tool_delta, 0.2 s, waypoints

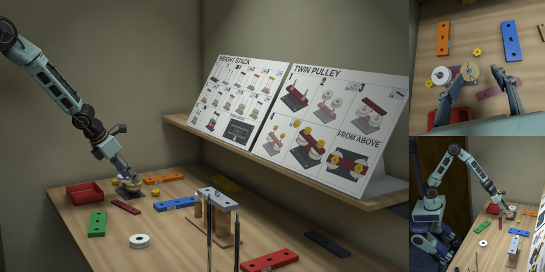R -268 532 1510, 44 84 32, 59 0 -81, 74. Camera 628, 0 25 97, 100 0 0

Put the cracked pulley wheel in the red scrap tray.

R508492503499513500500
